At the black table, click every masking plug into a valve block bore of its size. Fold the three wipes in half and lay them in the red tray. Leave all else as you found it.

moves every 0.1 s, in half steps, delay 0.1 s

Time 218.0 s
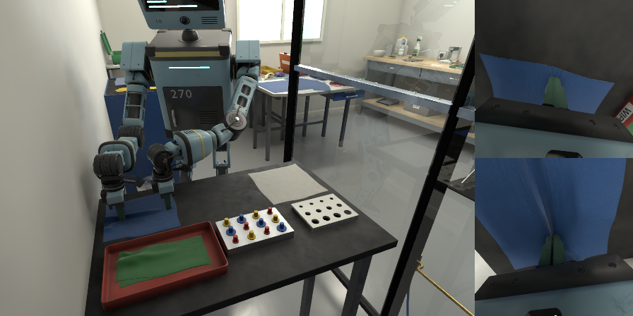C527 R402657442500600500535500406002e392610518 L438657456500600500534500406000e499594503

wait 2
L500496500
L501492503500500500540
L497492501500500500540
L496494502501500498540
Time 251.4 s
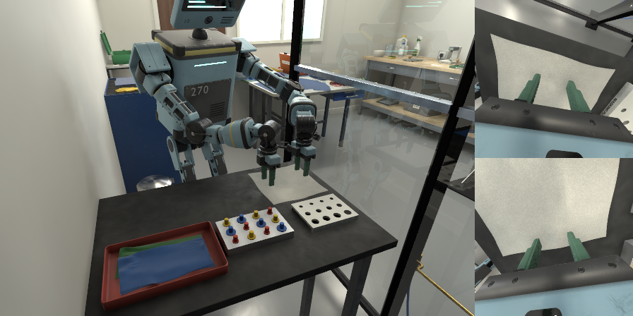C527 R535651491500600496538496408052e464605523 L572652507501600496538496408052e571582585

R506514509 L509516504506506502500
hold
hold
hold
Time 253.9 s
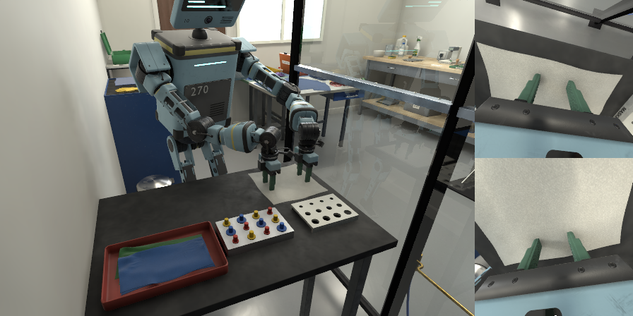C527 R536657492501600500534500406052e466604524 L575657506500600500534500406052e566583580

L500510500
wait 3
L502508501
R500508500500500500494 L502506501502500501494
hold
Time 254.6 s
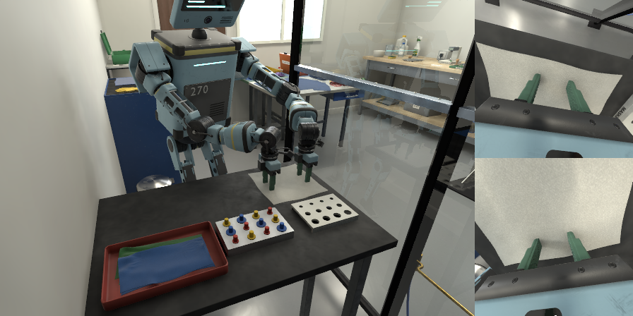C527 R536657492501600500534500406052e466604524 L575657506501600499534499406052e566583580

hold
R498506499
R498506499502500501495 L502506501502500501495
hold
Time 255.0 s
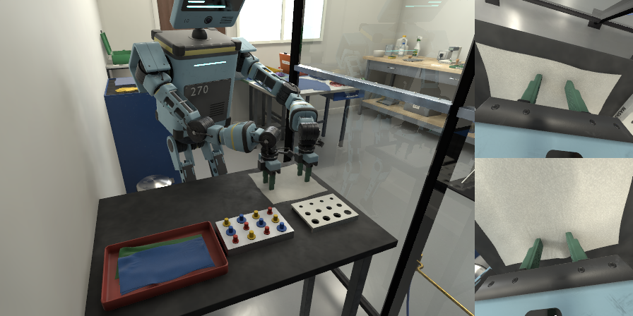C527 R536657493501600500534500406042e466604524 L575657506500600499534499406042e566583580

R498508499500500500495 L501508503502500501495
hold
hold
hold
R500510500502500501494 L501508503502498501495
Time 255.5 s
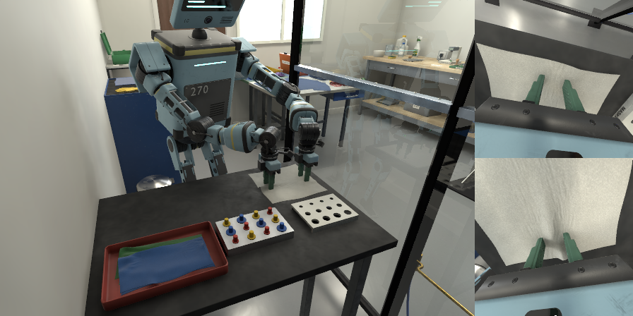C527 R536657492501600500534499406037e465604524 L575657506500600499534499406037e566583580

hold
R499508502500500500495 L499508504502500501494
hold
R497508501502500501495 L501510503502500501495
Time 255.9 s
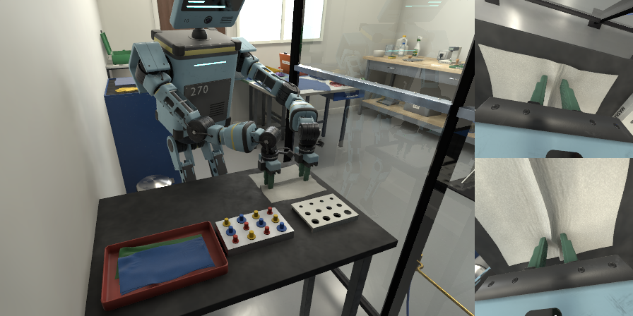C527 R536657492501600500534499406027e466604524 L575657506500600499534499406027e566583580

hold
R498510499500500500494 L501508503502500501494
hold
R497508501501500503495 L499508504502498501495
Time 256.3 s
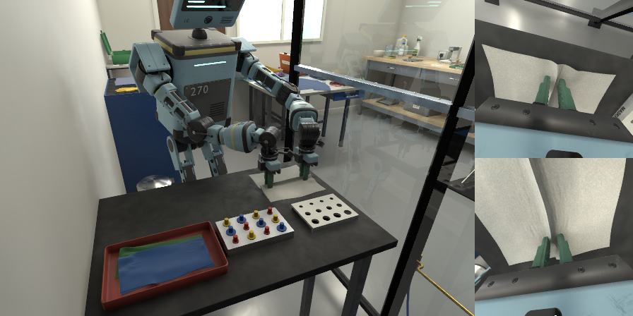C527 R536657492501600500534499406017e466604524 L575657505500600499534499406017e566583580

hold
R498510499502500501496 L501510503502500501497
hold
L501508503502500501497
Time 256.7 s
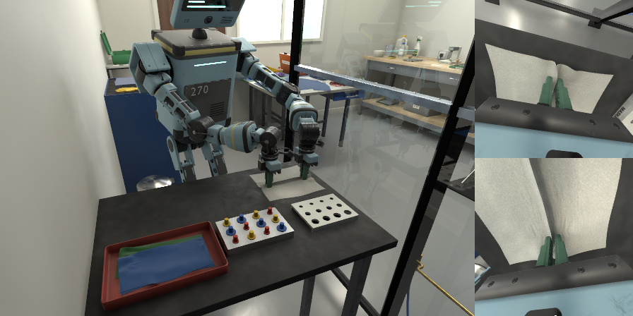C527 R536657492501600500534500406007e466604524 L575657505500600499534499406008e566583580

hold
R501502498500500500500 L501502498500500500506
hold
hold
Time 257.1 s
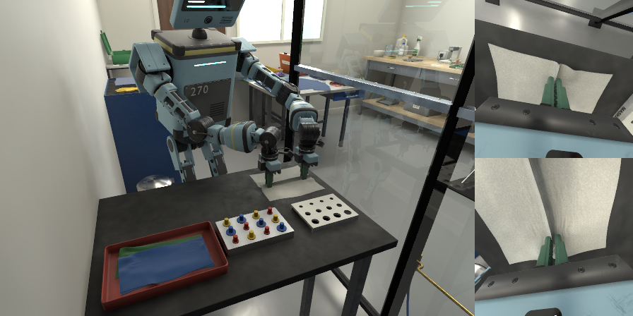C527 R536657492501600500535500406007e466604524 L575657506500600500534500406002e566583580

hold
R500502500
R500502500500500500497 L500502500500500500497
hold
hold
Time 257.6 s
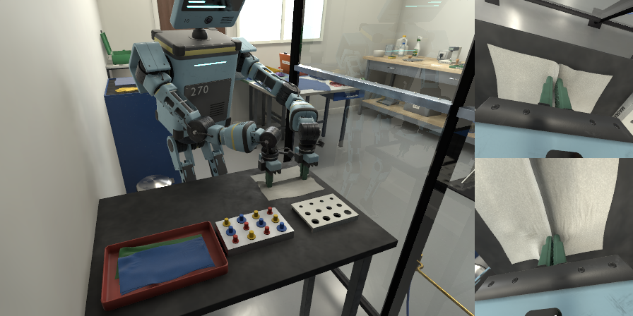C527 R537656492501600500535500406002e466604524 L575657505500600499534499406002e566583580

hold
hold
L502502501500500500497
hold
hold
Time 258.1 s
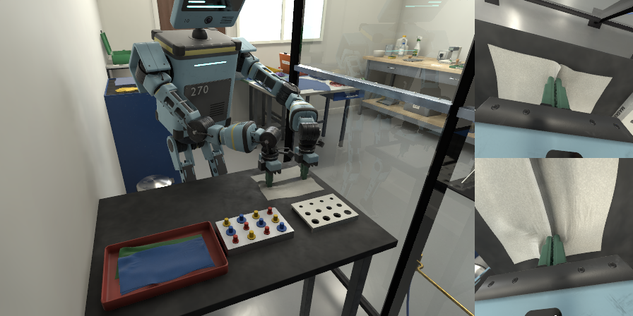C527 R537656492501600500535500406002e466604524 L575657505500600499534499406002e566583580

L500502500500500500504
hold
hold
R499504502 L501504503
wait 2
R499494502499500502500 L501494503500500500500
R499486502497500501500 L501484503498500499500
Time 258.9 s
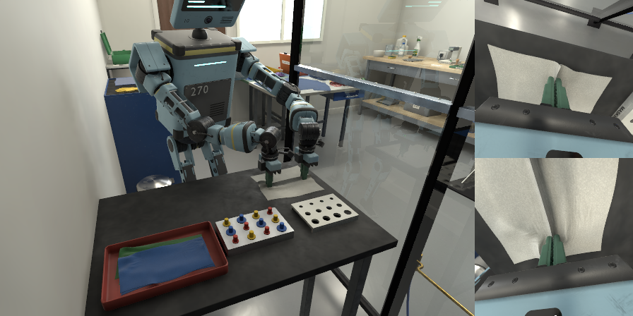C527 R537656492501600500535499406002e466604524 L575657505500600499534499406002e566583580

R500476500494500498500 L501474498495498497500
R498472499492500497500e489506495 L501472498494498498500
R499468497489500498500e486504488 L500470500492500497500
R499466497489500498500e490506490 L500466500489500495500
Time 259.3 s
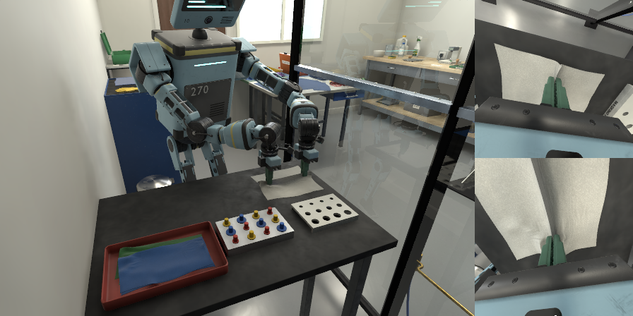C527 R537652492502600496535495406002e465605524 L575653505501600496535496406002e569582583

R498462499488502497500 L500462500486500495500
R497458498483502496500 L500458500485500494500
R497454498480500494500 L499454497481500492500
R498454496480500494500 L499454497481500492500
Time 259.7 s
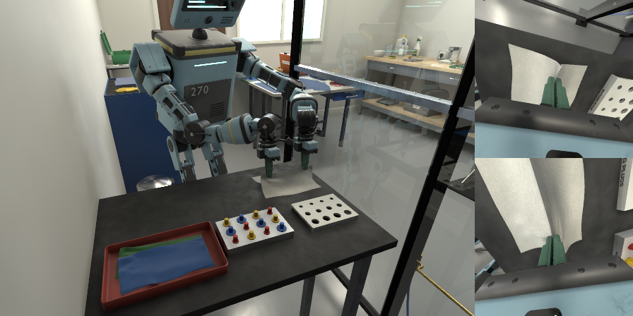C527 R536643492505599486534485407002e462607523 L575644505505599486534485407002e575580589

R496454495480500494500 L499452494480500494500
R496452492482500495500 L497452493480500494500
R491454489482500495500 L494454491483500493500
R488452485482500495500 L493452486483500493500
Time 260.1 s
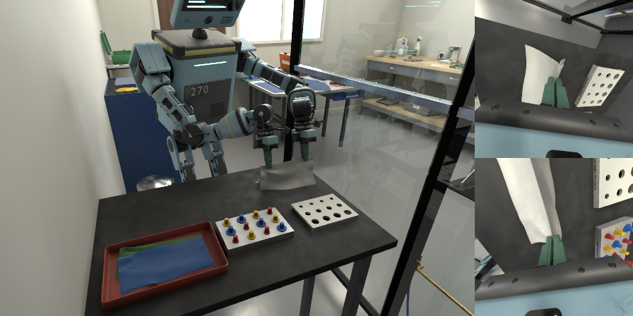C527 R536633491511595472533470410002e460609524 L574634504510595472533470410002e579578596

R487456484483500496500 L491454482483500493500
R489456481483500496500 L491456482485498494500
R487458477483500496500 L490458479486498493500e504484498
R485460473486500495500 L488460475486500493500
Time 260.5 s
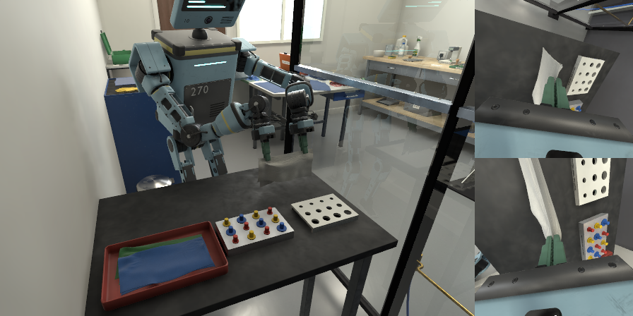C527 R534623488515591460532458415002e458610522 L571624501514591460532458415002e581576598

R483464472486500495500 L486464471487500494500
R483466472488502497500 L486468471488500497500
R485468473488502497500 L489470473489500495500
R486470474489500498500 L490472476489500495500
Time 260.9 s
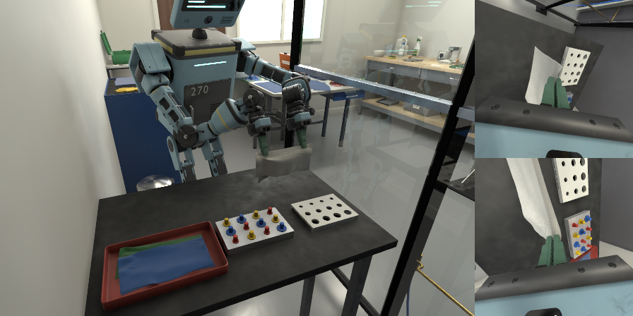C527 R530615482518586451530448420002e456609518 L568616495517586451530448420002e581574596

R486476478489500498500 L490476479491498496500
R488480482492500497500 L492480483492498497500
R493488488 L497488491497500498500
hold
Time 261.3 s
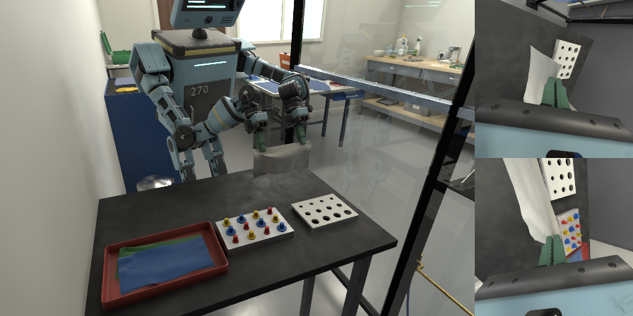C527 R528609477520581446528442424002e454609515 L566610490520581445529442424002e580573593

hold
hold
hold
hold
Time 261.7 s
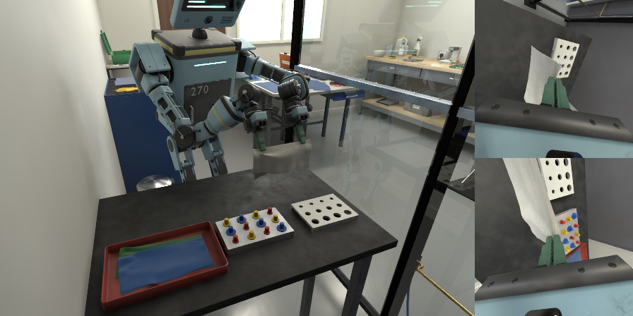C527 R528609477520581445528442424002e454609515 L566609490520581445528442424002e580572593

hold
B501500497
B505499489
B511499477
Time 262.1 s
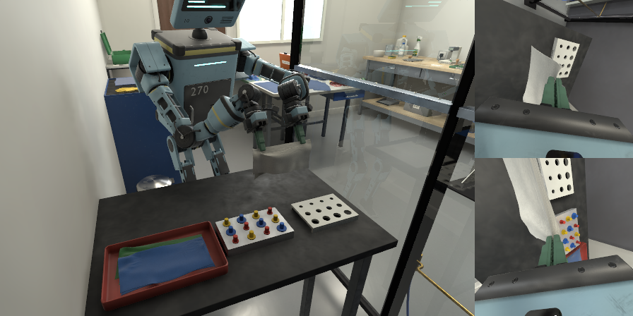C527 R527608476520581445528442424002e454609515 L565609490519581445528441424002e580572593

B516498465
B521497454
B525496445
R498502499 B528495437
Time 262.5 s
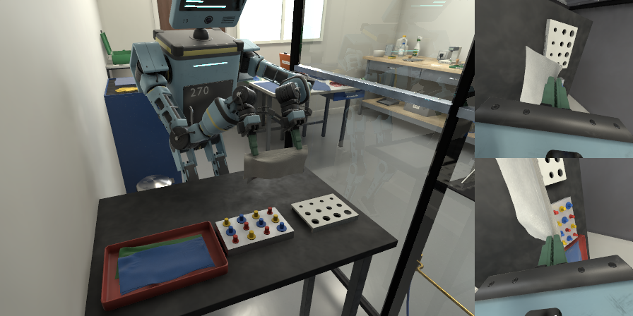C527 R519608465515581444521442421002e449609510 L558609474514581443520441422002e582573575

B531494431
B533494426
B535494422
B535493421
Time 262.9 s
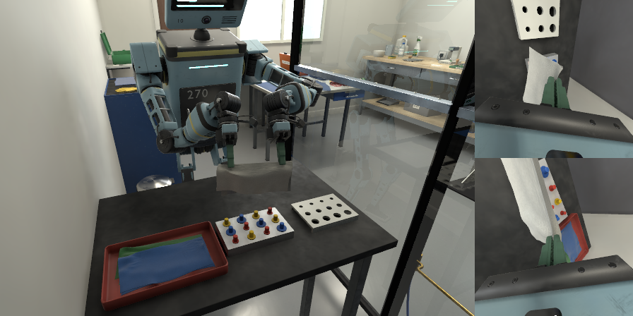C527 R496608443503581442504442419002e437609501 L536609444502581442504442419002e580572538

B535493422
B534494424
B532494428
B529495434
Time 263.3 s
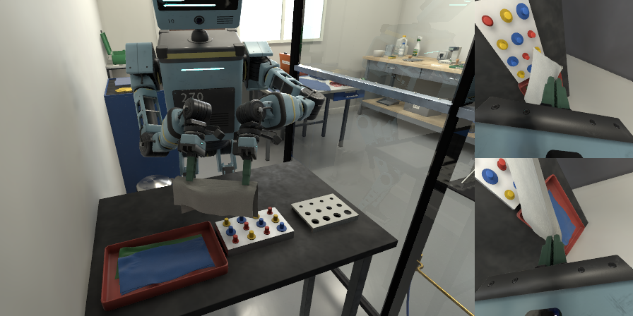C527 R465609423490581443485442420002e421609494 L504609415489581443485442420002e569572496

B526495441
B523496449
B518497460
B513499471
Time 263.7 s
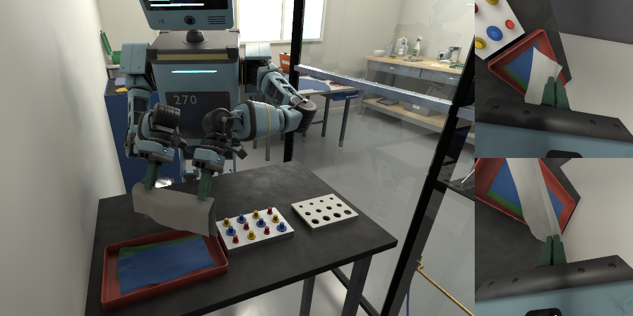C527 R438609414479581446471442424002e408609492 L476609399478581446471442424002e554572467

B508499482
hold
hold
hold
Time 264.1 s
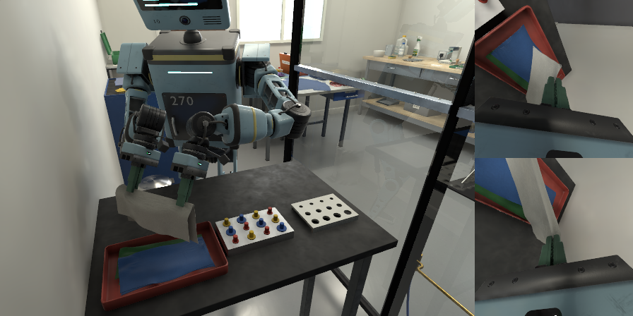C527 R429609412476581447466442426002e404609491 L465610395475581447466442426002e548572458

hold
hold
hold
hold
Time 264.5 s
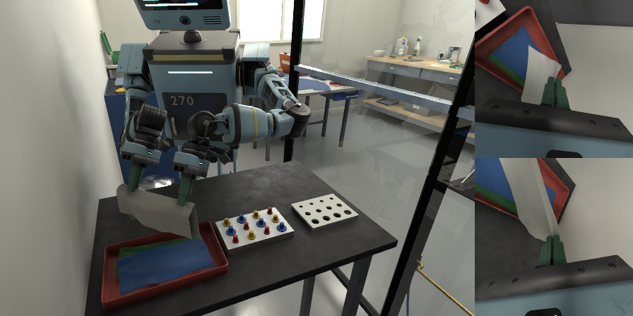C527 R430609412476581447467442426002e404609491 L466609395475581447466441426002e548573458

hold
R500500500500500500500 L500500500500500500500
hold
hold
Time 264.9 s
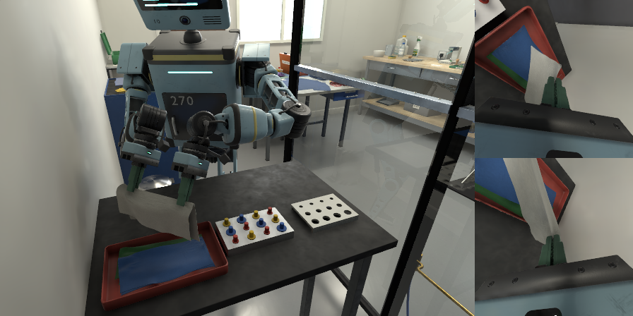C527 R429608412476581447467442426002e404609491 L466609395475581447466441426002e548573458

hold
hold
hold
hold
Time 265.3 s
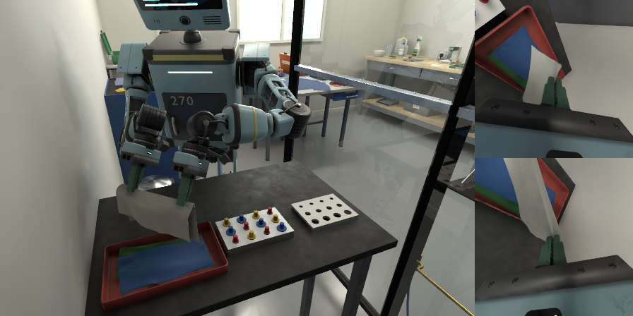C527 R429608412476581447467442426002e404609491 L466609395475581447467441426002e548573458

hold
hold
hold
hold
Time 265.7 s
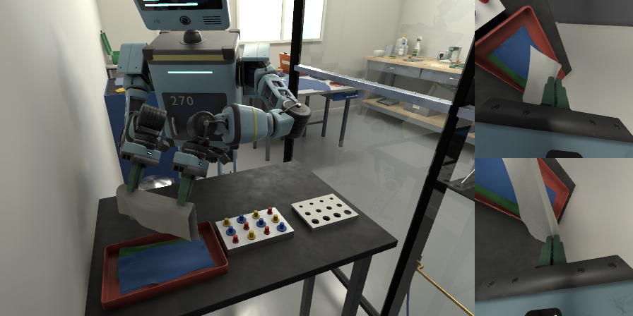C527 R429609412476581447467442426002e404609491 L466609395475581447466441426002e548573458

hold
hold
hold
R501500491497494501500 L503500499497494501500
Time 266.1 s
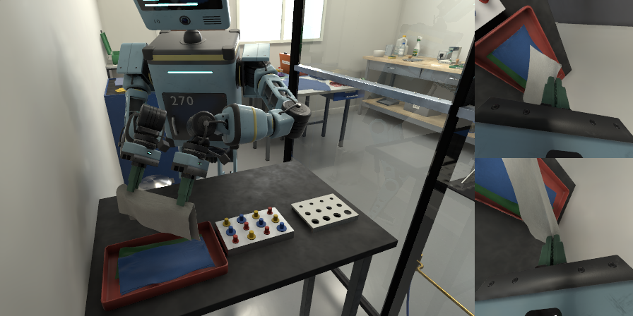C527 R429609412476581447467442426002e404609491 L466609395475581447466441426002e548573458

R502500479496488499500 L504500498496488499500
R504502473496484499500 L505502496496484499500
R505502472494482501500 L504502498494482498500
R504502469493480500500 L504502498493480500500
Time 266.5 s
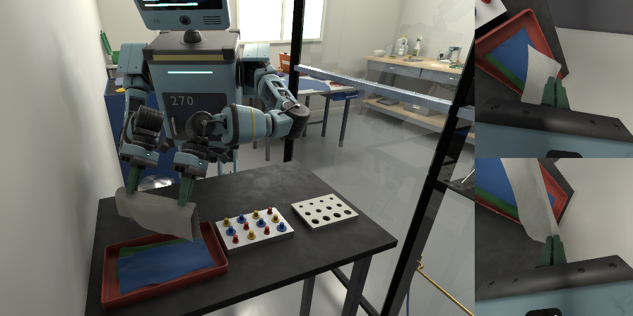C527 R430609409480580443472440425002e402609491 L466609394479580443472440425002e548573458

R505500467493480500500 L505502496493478500500
R506502466493480500500 L507502497493478500500
R506502463493478500500 L507502497493478500500
R506502463490476500500 L507502497493476500500
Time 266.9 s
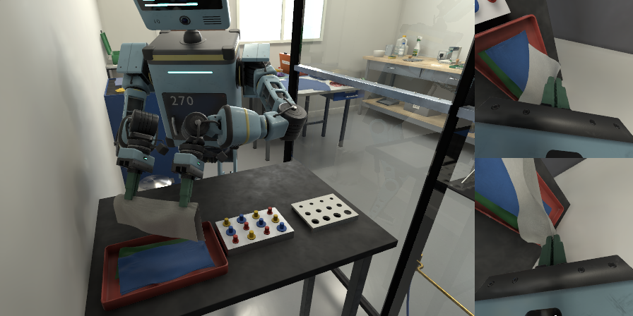C527 R431609402489577437484436425002e400608490 L468610394489577437484436425002e545575458

R506500463490474500500e477492494 L507502497491474499500
R507502461490474500500e477490492 L508502498490474500500
R508500460491474499500 L509500497490474500500
R507504461493474500500 L508502498493474500500
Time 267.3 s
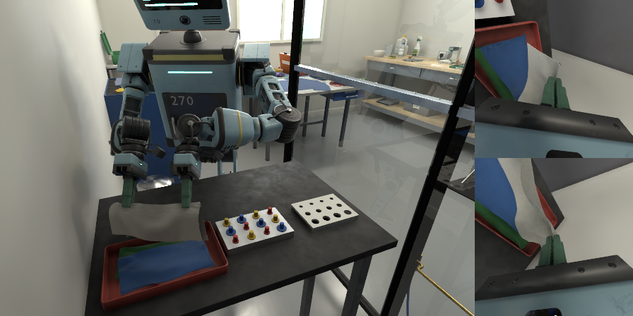C527 R433609393501572431498431428002e396606489 L469610393501572431498431428002e541576458

R507500461490474500500 L507500497493474500500
R507500461490474500500 L508502498491474499500
R508502460490474500500 L508502498491474499500
R509500458490476500500 L511502495490474500500
